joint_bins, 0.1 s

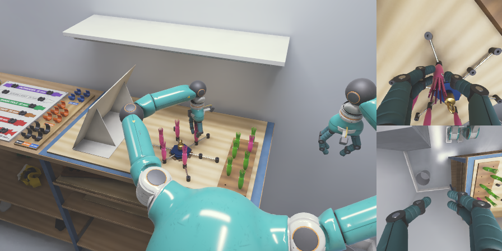R joints 167 92 -85 110 128 -115 -30, 358 -272 329, 16 1 -99, 0 100 1, 31, tips 0 -25 145, 12 24 147, -12 23 147. L joints 118 74 -76 90 -78 95 -95, 561 268 85, 0 1 -100, -74 -67 -1, 16, tips 0 17 144, 12 -16 147, -12 -15 146. Torso joints 371. Base. Camera -486 -124 975, 74 30 -60, 38 -92 0

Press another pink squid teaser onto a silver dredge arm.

128 128 128 128 128 128 128 63 128 128 128 128 128 128 128 128 128 128 128 128 128 128 128 128 55 128 130 128 128 126 128 128 127 128 128 128 128 128
